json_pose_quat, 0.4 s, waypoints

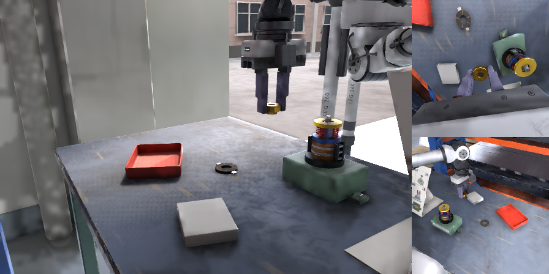R 721 -49 179, 0 0 -100, -90 43 0, 32. Base. Camera 1257 249 311, -72 -63 -30, -65 76 -3
{"arm": {"position": [0.721, -0.049, 0.179], "rotation": [0.000, -0.533, 0.846, -0.001], "gripper": 0.032}, "base": [0.000, 0.000, 0.000]}

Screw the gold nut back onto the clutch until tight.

{"arm": {"position": [0.671, -0.005, 0.194], "rotation": [0.000, -0.676, 0.737, -0.001], "gripper": 0.027}}
